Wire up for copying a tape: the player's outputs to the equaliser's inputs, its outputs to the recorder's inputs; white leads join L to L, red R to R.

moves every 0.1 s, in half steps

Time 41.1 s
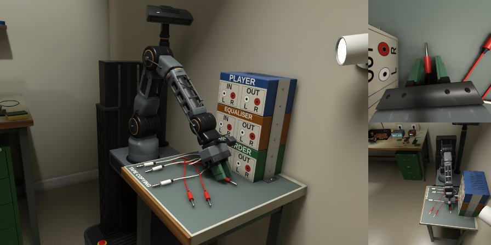C516 R541608450540582459429500430026e475517521

hold
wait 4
R497504503
R495504504
R495504504
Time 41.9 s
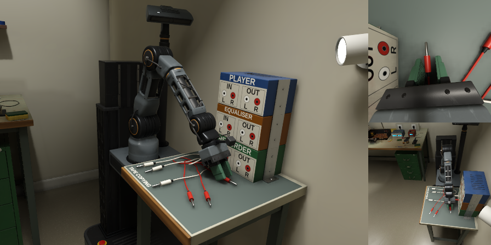C516 R540608450540582459428500430026e475517521

hold
hold
R497504503500500500473
hold
hold
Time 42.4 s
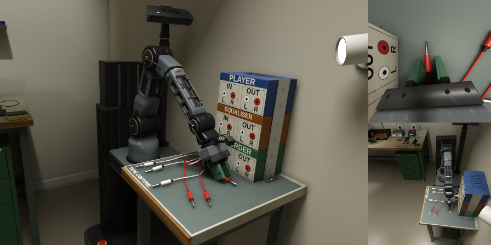C516 R540608450541581458428500430026e475516522

hold
hold
hold
hold
